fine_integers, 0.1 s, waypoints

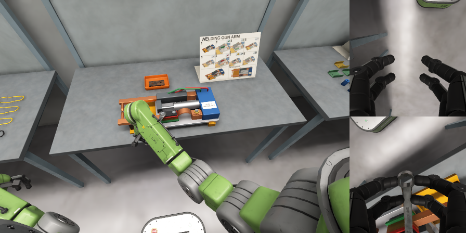R 501 57 99, 8 -4 -100, 53 85 1, 18, tips 17 -18 131, 18 16 130, -18 12 130, -18 -14 130. L 304 532 165, 0 0 -100, -100 -1 0, 45, tips 19 31 146, 18 -31 146, -18 -31 147, -18 31 146. Base. Head -9 54. Camera 106 -10 826, 57 -9 -81, -15 -99 0
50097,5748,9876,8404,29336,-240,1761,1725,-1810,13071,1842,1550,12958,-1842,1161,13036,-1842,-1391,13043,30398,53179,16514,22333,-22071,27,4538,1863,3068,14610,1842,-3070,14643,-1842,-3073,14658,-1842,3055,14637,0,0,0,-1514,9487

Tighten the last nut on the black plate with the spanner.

50093,5911,10011,8345,29315,-200,307,1797,-107,12080,2142,-950,11158,-1542,-1237,11036,-1442,1020,11405,30406,53255,16466,22358,-22074,10,4563,1863,3072,14607,1842,-3160,14635,-1842,-3148,14650,-1842,3061,14631,-71,4,-4,-1458,9492
